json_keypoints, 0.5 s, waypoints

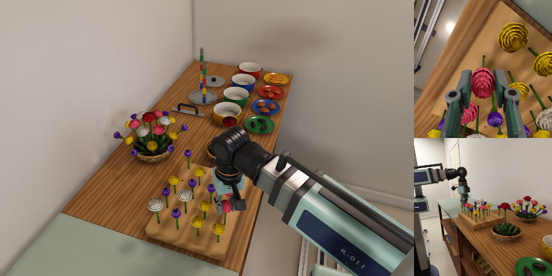R 265 456 86, 0 0 -100, -59 81 0, 28. Camera -258 335 773, 73 25 -64, 33 -94 1
{"arm": {"points": [265.0, 456.2, 205.5, 279.2, 436.3, 85.6, 250.8, 475.6, 85.5]}}

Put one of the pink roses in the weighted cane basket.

{"arm": {"points": [275.3, 468.1, 288.9, 291.9, 451.2, 168.9, 261.7, 487.8, 168.9]}}
